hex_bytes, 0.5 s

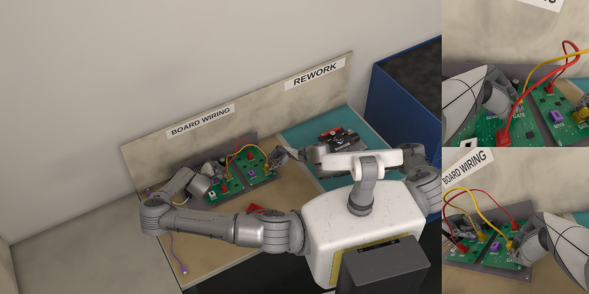R 44 1648 1288, -75 57 -33, -41 -1 91, 1, tips 17 39 133, 17 64 135, 7 49 68, -12 47 60. L -138 1639 1264, 61 72 32, 46 1 -89, 3, tips 16 -36 134, 18 -61 136, 7 -49 67, -12 -47 60. Base. Camera 1690, -7 76 65, 100 10 0

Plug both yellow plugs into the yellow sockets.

7F37FB80D800800800FFF8008008008008008008008008008008008007F4807819800800800FFF800800800800800800800800800800800800800800800
